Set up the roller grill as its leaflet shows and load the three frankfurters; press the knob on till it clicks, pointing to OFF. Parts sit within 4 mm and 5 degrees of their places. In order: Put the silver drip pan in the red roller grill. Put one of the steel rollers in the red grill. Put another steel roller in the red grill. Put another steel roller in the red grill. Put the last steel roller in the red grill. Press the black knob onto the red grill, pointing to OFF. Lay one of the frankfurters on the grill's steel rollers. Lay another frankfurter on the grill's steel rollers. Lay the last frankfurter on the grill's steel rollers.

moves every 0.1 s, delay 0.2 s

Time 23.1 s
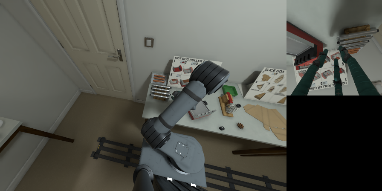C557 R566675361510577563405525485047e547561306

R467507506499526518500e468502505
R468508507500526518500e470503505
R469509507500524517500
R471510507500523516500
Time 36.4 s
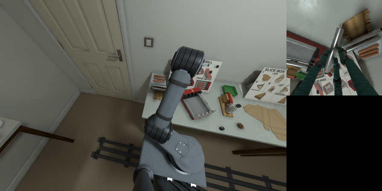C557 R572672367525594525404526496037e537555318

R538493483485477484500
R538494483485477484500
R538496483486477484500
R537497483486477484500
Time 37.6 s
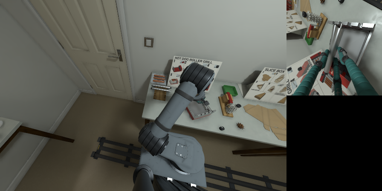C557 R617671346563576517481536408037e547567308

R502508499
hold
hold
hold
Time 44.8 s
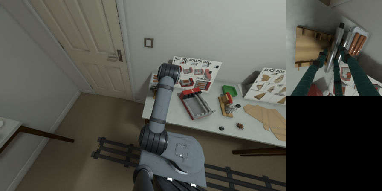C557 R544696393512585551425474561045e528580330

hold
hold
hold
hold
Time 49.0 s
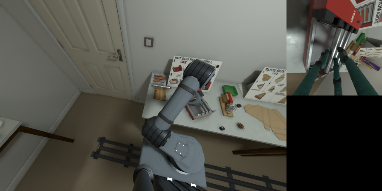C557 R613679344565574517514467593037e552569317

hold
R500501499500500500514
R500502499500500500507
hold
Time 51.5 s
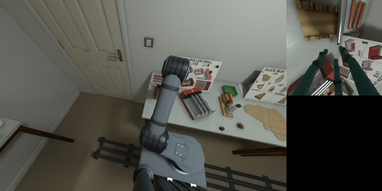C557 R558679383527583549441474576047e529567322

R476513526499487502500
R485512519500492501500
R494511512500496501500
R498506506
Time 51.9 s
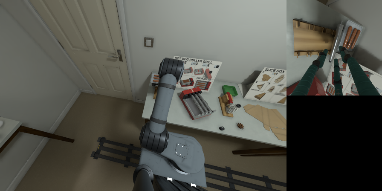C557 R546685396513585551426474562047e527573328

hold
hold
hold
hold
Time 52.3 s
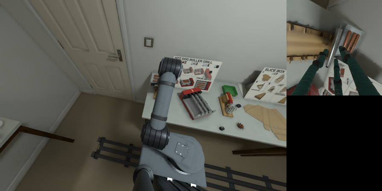C557 R545687398511585551425474560047e528574331

R502507505
R503513509
R502515510
R502513508501501500500
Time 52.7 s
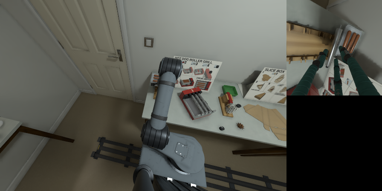C557 R546689400511585551425474560047e529576333

R501510506
R501508504
R501505503
hold
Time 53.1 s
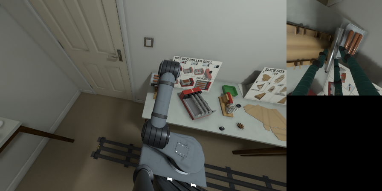C557 R547694403512585552425473561047e529581336

hold
R500500500500500500477
hold
hold
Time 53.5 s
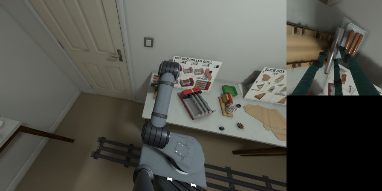C557 R547695403512585552425473561047e530582336

hold
hold
hold
hold
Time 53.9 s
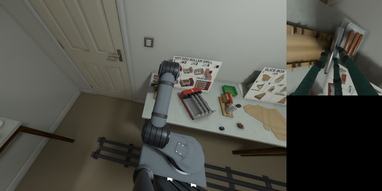C557 R547695403512585552425473561037e530582336

hold
R500491500
R500482500500499500500
R502477497499498499500
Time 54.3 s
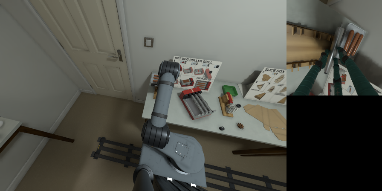C557 R547694403512585552425473561037e529581335

R506476493497495497500
R513478485493488492500
R521481478489482488500
R525485473486479486500
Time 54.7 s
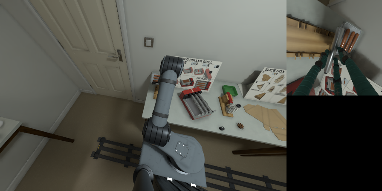C557 R550684400512587549418481554037e531571332

R527487471485477485500
R527489470485477485500
R527490470485477485500
R528491470485477484500
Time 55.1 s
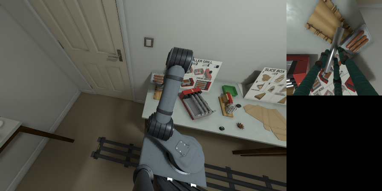C557 R560678388517592535404508525037e536561330

R528491470485477484500
R528491470485477484500
R527492470485477484500
R527493471485477484500
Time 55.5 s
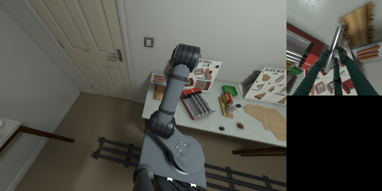C557 R572674375528593523406531487037e538557326

R528493470485477484500
R528493470485477484500
R528494471485477484500
R527496471485477484500
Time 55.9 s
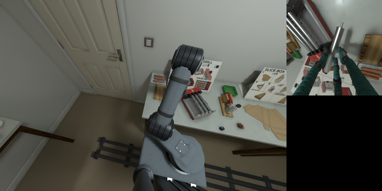C557 R584670362542589515427543448037e537556320

R527498471486477484500
R526499472486478485500
R524501474487480485500
R520506478489483487500
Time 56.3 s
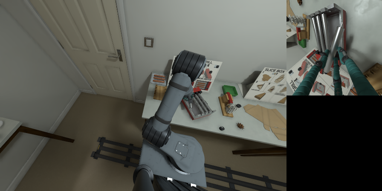C557 R595669350556582515460542419037e538558314

R516509483491486490500
R510511489494491494500
R506511494497495497500
R502507498
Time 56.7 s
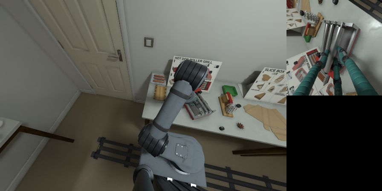C557 R602672342564575517484535408037e540564310

R500502499499500499500
hold
hold
hold
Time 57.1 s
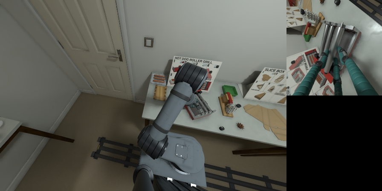C557 R603674341565574517486533407037e541565310

R501507500500499500500
R502513501
R502515501501499500500
R501514500
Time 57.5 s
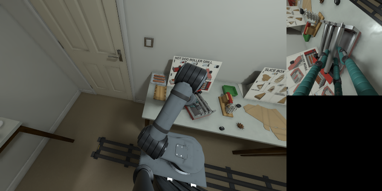C557 R603677342565574517487533407037e542568311

R501514500
R501513500
R501507500
hold
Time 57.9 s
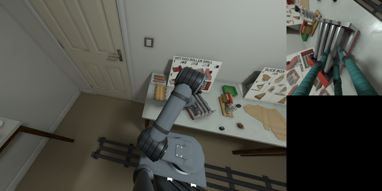C557 R603683342565574518487534407037e543573312

hold
R501502500500500501515
R501502500500500501507
hold
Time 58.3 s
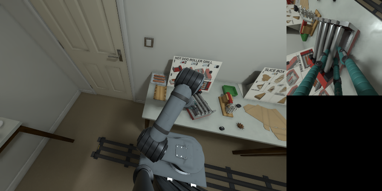C557 R603683342565574518487534407038e544573312

hold
R499500500
hold
hold
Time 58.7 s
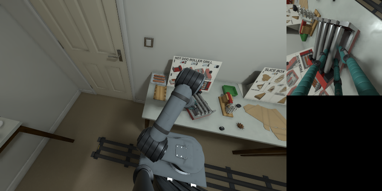C557 R603684342564574518487534407044e544573312

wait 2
R494493498
R489486497
R489480495501503500500
R494479491502508502500
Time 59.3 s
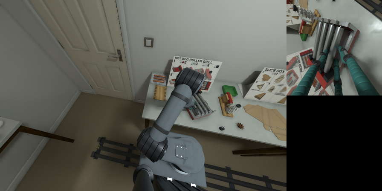C557 R602682341564574518487534407044e541570310

R505479487505517503500
R515480485508524504500
R522483483510528505500
R524487482510530506505
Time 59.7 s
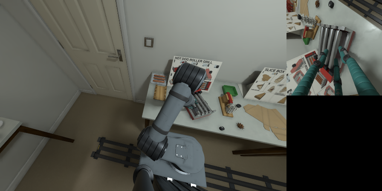C557 R601672337565575511470539413044e540562309

R525491483510529506500
R526493483510529505500
R525495483510529505500
R525497483510529505505
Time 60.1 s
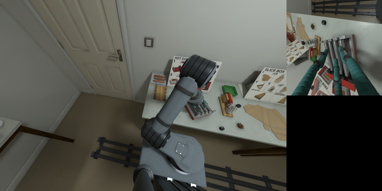C557 R611667329560580496434546441044e547557311

R525499483510529505505
R525500484510529505500
R525502484510529506497
R525503483510529506500
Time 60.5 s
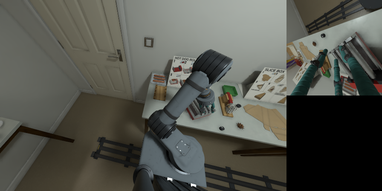C557 R622666322549585484413547484049e559555313

R526505483511529505500
R525506484511528505500
R524508484511528505500
R525509484510529505500
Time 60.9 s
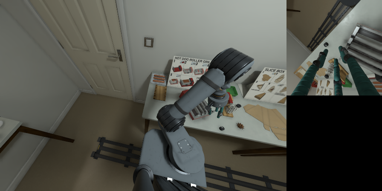C557 R632668315533592479413539529046e575555312

R525511484510529505500
R524513485511529505500
R524516485511528505500
R525518485511528505500
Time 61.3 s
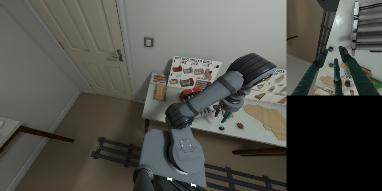C557 R643672308517597482433525569046e592559307

R524521486510527504500
R522524487509526504500
R518525489508522503500
R515525491507517502500
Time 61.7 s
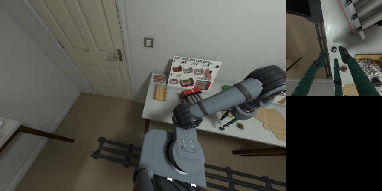C557 R653680302504600492467509594046e610567300

R509520495505510501500
R504515498502505500500
R501507499
R500502500
